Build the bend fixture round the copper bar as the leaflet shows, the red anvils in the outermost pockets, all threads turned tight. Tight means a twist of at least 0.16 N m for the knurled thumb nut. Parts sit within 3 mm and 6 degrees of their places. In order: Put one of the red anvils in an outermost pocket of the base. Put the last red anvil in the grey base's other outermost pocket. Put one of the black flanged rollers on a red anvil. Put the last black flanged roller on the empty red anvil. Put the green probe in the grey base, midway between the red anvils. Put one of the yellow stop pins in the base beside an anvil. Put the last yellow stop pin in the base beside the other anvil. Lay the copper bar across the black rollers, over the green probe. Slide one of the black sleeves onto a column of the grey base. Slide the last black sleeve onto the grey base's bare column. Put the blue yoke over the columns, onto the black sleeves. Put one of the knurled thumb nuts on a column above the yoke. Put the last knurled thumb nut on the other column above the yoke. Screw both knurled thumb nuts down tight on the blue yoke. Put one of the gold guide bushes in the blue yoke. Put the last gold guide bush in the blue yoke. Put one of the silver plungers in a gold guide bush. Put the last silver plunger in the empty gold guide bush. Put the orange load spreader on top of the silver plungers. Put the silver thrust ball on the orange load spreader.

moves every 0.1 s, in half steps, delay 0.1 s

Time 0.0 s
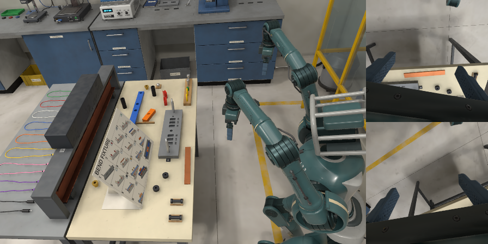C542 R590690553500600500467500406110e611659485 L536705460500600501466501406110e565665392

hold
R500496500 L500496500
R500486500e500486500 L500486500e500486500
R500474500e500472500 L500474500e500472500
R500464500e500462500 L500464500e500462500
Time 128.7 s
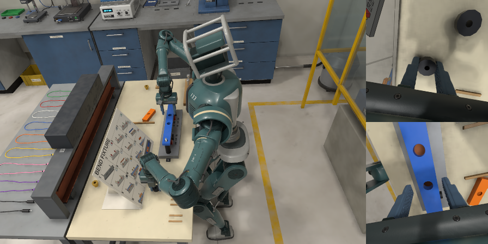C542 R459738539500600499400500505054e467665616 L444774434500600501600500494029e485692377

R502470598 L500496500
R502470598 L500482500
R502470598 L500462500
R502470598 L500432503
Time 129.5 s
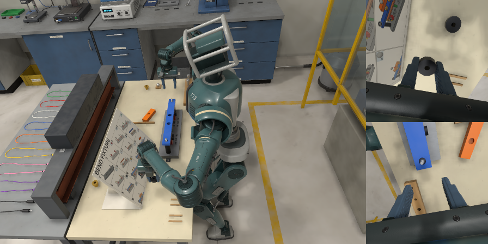C542 R460724583499600499400499506054e510686641 L444752438499600501600501498029e485688377

R500482594 L498448590500474500500e417452543
R499494570 L499464601500470500500e407454558
R498506543 L501476605500468500500e405458570
R499508520501500498500 L498482605502468501500e412458583
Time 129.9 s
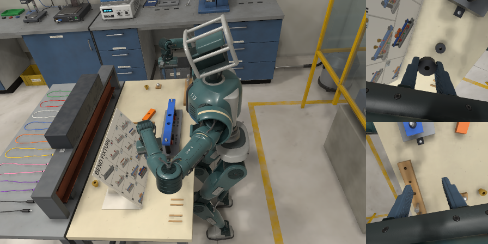C542 R460722600499600499400499506054e519692641 L444741458500600500598500518029e465677390

L498482608503468500500
L500480607502468501500
L500480607502468501500
L500480607500468500500
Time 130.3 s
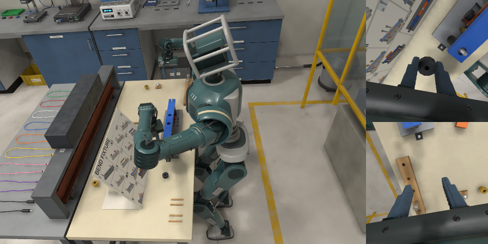C542 R460722602499600499400500506054e519693641 L444737482499600500591501541029e449669411

L500480607501468498500
L500480607502468501500e470474605
L500482607502470501500e480474605
L500480607502470501500e488478605
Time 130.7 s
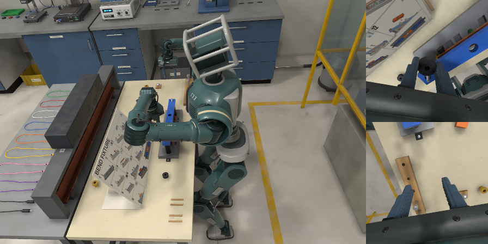C542 R460722602499600500400499506054e519693641 L444733505500600500578500562029e441664435

L500480607502468501500
L501484602502468501500
L499492595500472500500
L499502570500480500500
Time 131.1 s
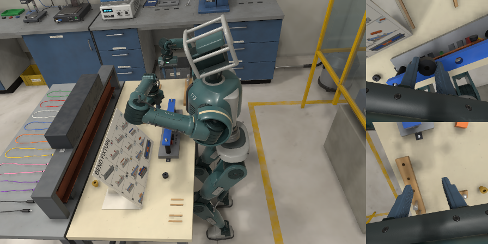C542 R460722602499600500400500506054e519693641 L444729529500600500562500579029e441662457

L499510541503488500500
L499508517
hold
hold
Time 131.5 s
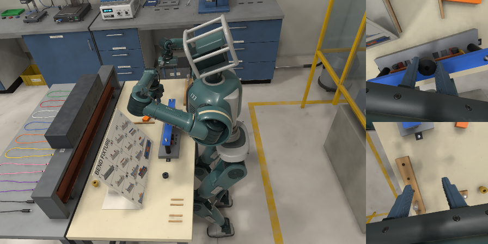C542 R460722602499600499400499506054e519693641 L444730537500600501555499583029e442663462

hold
B498496500
B495490500
L502500501 B492484499
B490478499
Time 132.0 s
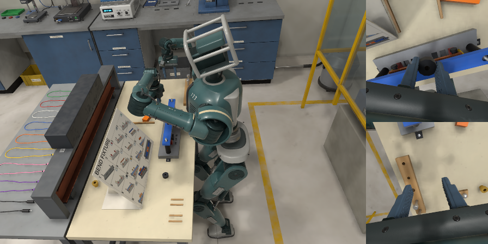C542 R461722604500600500400500506054e522693645 L445730539500600501555499583029e444663466

B488473499
B486469499
B485467499
B485466499
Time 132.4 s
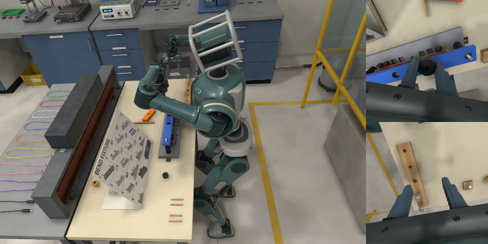C542 R468722617499600500400500506054e529693658 L452730552500600501556499583029e450663479

B485468499
B486470499
B488474499
B490479500
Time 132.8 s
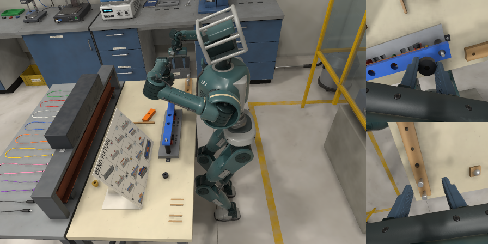C542 R476722631499600499400499506054e536693671 L459730566500600501556500583029e457663493

B493484500
B496490500
hold
hold
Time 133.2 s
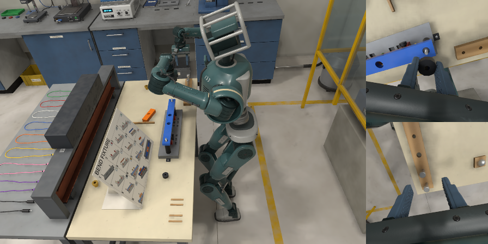C542 R479723637499600499400499506054e538693676 L462730572500600500556500583029e459663497

hold
hold
hold
L500506500
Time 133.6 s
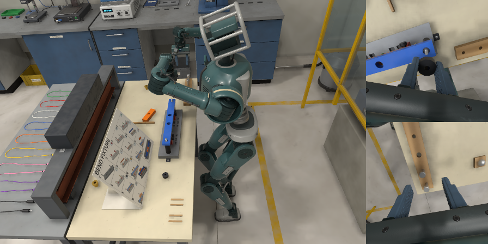C542 R479722636499600499400499506054e538693675 L462730571500600501556500583029e459663497

L498514499
L500520500
L500524500
L500526500
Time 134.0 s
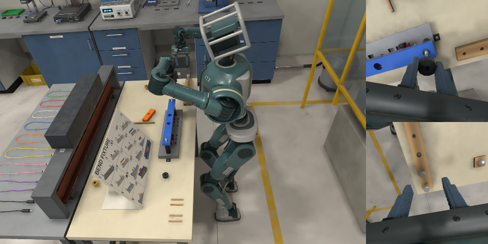C542 R479722636499600499400499506054e538693676 L462734571500600501556500583029e458665497

L500524500
L498522499
L498520499
L500516500
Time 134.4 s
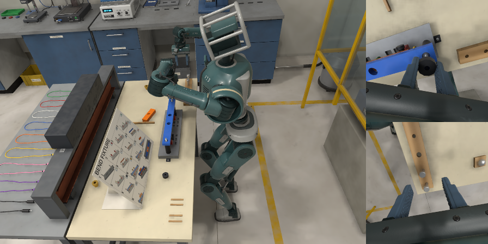C542 R479722636499600499400499506054e538693676 L461739571500600501556500583029e458667498

L500512500
L500510500
L500512500
L500512500
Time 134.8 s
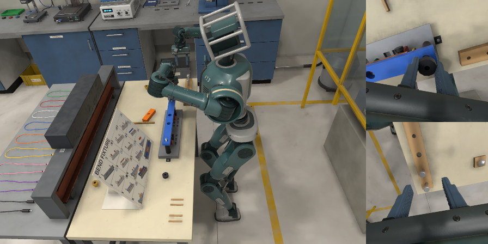C542 R479722636499600499400499506054e538693676 L462742571500600501556500583029e457669498

L500510500
L500506500
hold
hold
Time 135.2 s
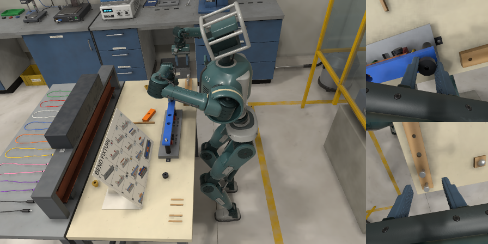C542 R479722636499600499400499506054e538693676 L461744571500600501556500583029e457669498

L502502501500502500516
hold
L499502502500500500500
hold
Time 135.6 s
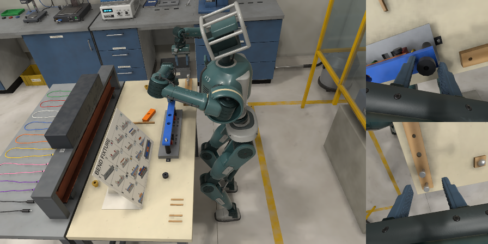C542 R479722636499600499400499506054e538693676 L462744571500600501557500582045e457669499

L500492500
L501476498
L499460489500502500506
L497446472500508500500
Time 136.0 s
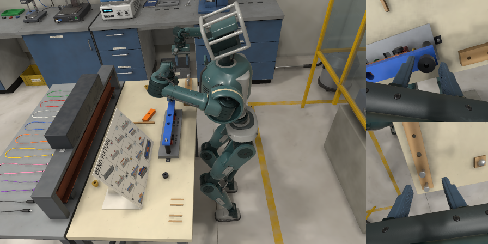C542 R479722636499600499400499506054e538693676 L461739570500600501557500582047e457667497

L498450443500514500500
L495468415500520500500
L493484396500526500500
L493494390498528499500
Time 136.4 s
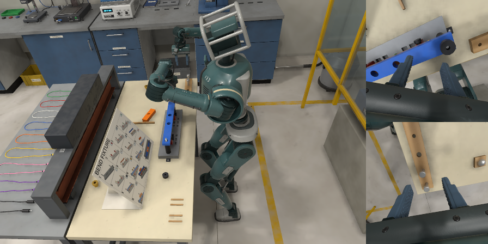C542 R479722636499600499400499506054e538693676 L460731553499600501569500573051e458664479

L494500391498528499500
L493502390497528500500e524506393
L492500391499526502500
L493500393498526499500
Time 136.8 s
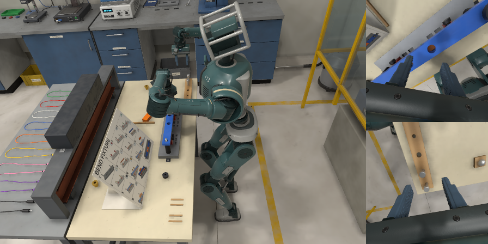C542 R479722636499600499400499506054e538693676 L459731529499600501582500557051e463665454

L494502391498528499500
L494500391498528499500
L493500390498526499500
L493500393498526499500e573524415
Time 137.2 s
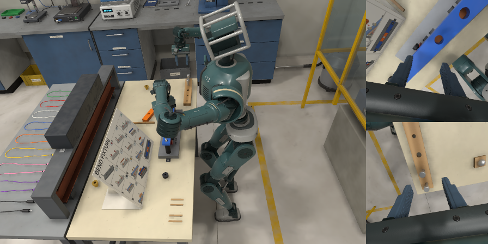C542 R479722636499600499400499506054e538693676 L458731505500600501592500539051e476672432

L493500393497528500500
L493500393499528502500
L493500390500528500500
L493500390498528499500
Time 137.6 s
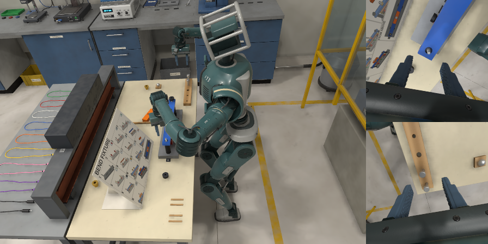C542 R479722636499600499400499506054e538693676 L456731481499600501598501518051e494680416

L493506393498526499500
L494520398498526499500
L493544411497524500500
L494570432499518502500
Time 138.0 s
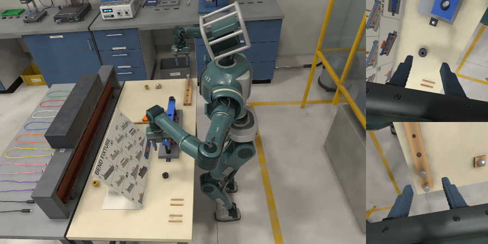C542 R479722636499600499400499506054e538693676 L455736459500600500600500499051e510688408

L498584459500510500500
L498580483
L498574496
L500568500
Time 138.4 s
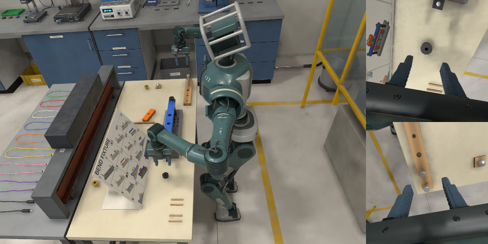C542 R479722636499600499400499506054e538693676 L454754453500600500600500495051e514692408

L500560500
L499548502
L499530502
L500514500
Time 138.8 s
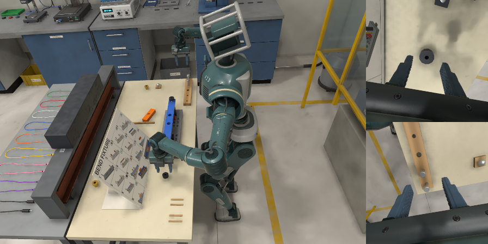C542 R479722636499600499400499506054e538693676 L454765453500600500600500494051e512693408

hold
hold
L500498500
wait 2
L500498500
hold
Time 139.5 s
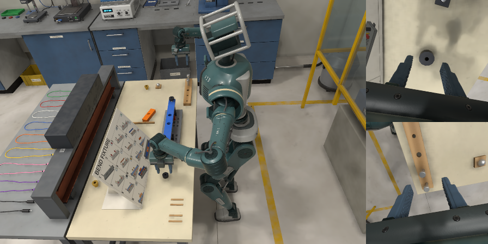C542 R479722636499600499400499506054e538693676 L454765453500600500600500495051e512693408

hold
hold
L500508500500502500500
L500518500
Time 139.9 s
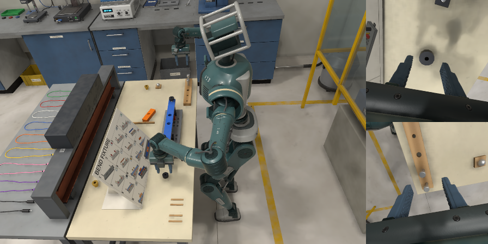C542 R479722636499600499400499506054e538693676 L454765453499600500600501494051e512693408

L498530499
Re500502500 L498538499e487496503
L500534500
L500522500
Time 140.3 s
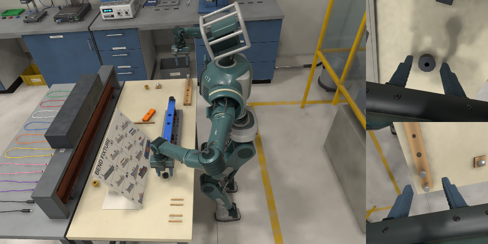C542 R479722636499600499400499506054e538693676 L454772453499600500600501494051e510693409

hold
L500502500
hold
L500500500500500500460
L500500500500500500460
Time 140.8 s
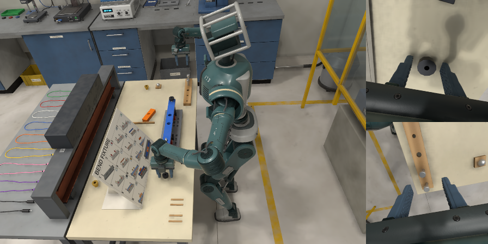C542 R479722636499600499400499506054e538693676 L454774453500600500600500494051e509693409

L500500500500500500460
L500500500500500500460
hold
hold
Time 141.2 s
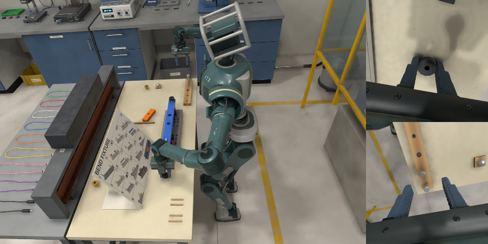C542 R479722636499600499400499506054e538693676 L454774453500600500600500494030e509693409

L500490500
L500474500
L500448500
L500420503500498500500
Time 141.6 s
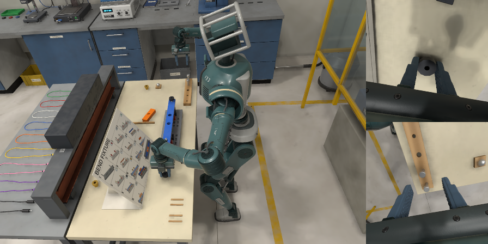C542 R479722636499600499400500506054e538693676 L454770453500600500600500494030e511693408

L501406511500490500500
L502408523500480500500
L503422534498472499500
L502442541498466499500
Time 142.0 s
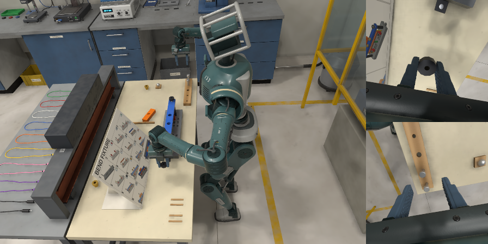C542 R479722636499600499400499506054e538693676 L455750456499600500600501505030e511690408

L503462544500464500500
L503472544500464500500
L504478542500464500500
L503482544502462501500e467480514
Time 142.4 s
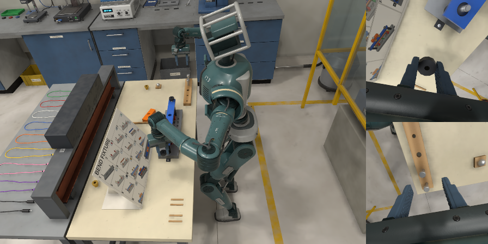C542 R479722636499600499400499506054e538693676 L455742466500600499595500531030e504687410

L503486544502462501500e469476516
L503486544501464498500e466480516
L504486542501464498500e466482519
L504488542500462500500e466480519
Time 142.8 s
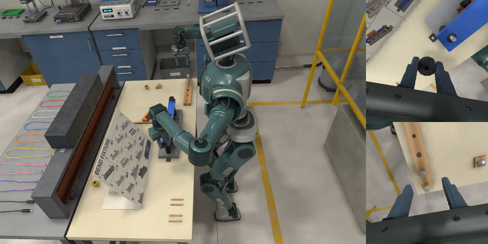C542 R479722636499600499400500506054e538693676 L456738476500600500582500557030e497682414

L503490544500462500500
L503494544500464500500
L504500539500468500500
L504506529500474500500
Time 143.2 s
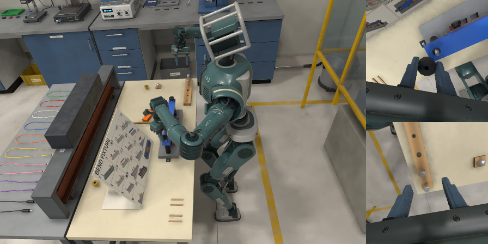C542 R479722636499600499400499506054e538693676 L457737485500600500564500577030e489679419

L503508518502484501500
L501504508502494501500
L499500502500498500500
hold
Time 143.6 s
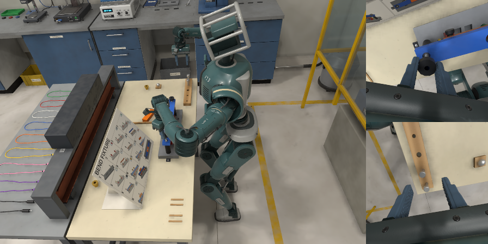C542 R479722636499600499400499506054e538693676 L457738489500600500556500583030e487679420

hold
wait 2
L501502498
hold
L500500500
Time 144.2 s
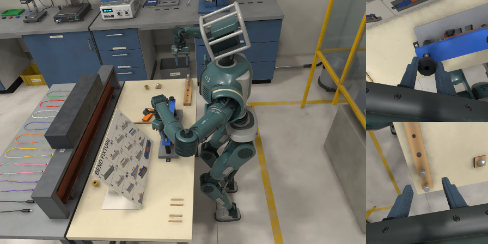C542 R479722636499600499400499506054e538693676 L457738489500600500555500583030e487679420

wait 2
L500506500
L499512502
L499514502500502500500
L500512500
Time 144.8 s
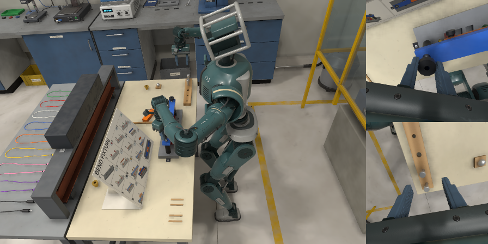C542 R479722636499600499400499506054e538693676 L457740489500600500556500583030e487680420

L500512500
L500512500
L500512500
L500512500
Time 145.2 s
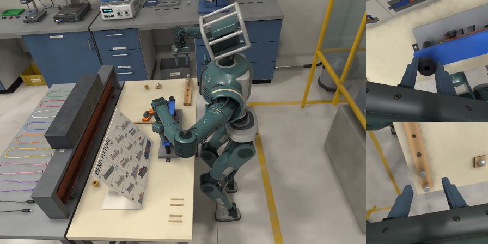C542 R479722636499600499400499506054e538693676 L457743489500600500556500583030e487681420

hold
hold
R496502486500494500494
R492504470500486500500
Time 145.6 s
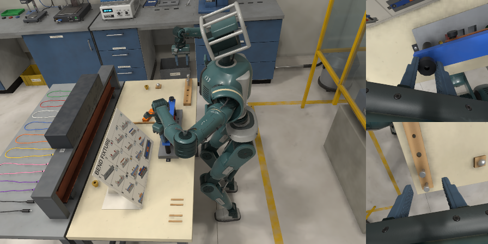C542 R478723635499600499400499505051e537692676 L457744489500600500556500583030e487681420

R487506450500476500500
R483508433500470500500
R480508424500466500500
R479508422498464499500
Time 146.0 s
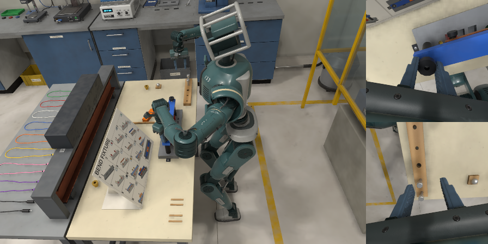C542 R475724621500600500401500483048e526684674 L457744489500600500556500583030e487681420

R479508422497464500500
R479510422499464502500
R479510422500464500500
R478508424500466500500
